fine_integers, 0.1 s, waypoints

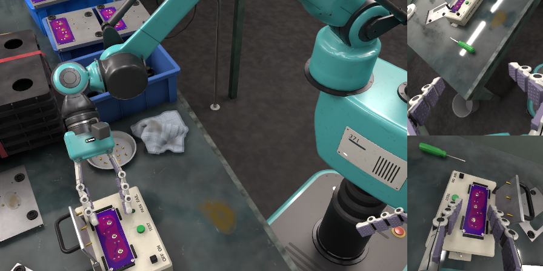R 679 -269 887, 30 71 -64, 94 -33 7, 52. L 458 123 934, 48 -58 -66, -86 -45 -24, 116. Camera 861 157 1568, -48 -47 -74, -71 71 1
67861,-26873,88727,-20197,-14785,-10102,5169,45775,12328,93353,22098,-15096,11585,11600

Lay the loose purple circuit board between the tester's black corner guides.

64299,-29676,93242,-20214,-14805,-9990,9169,45700,12357,93429,22096,-15090,11601,11599
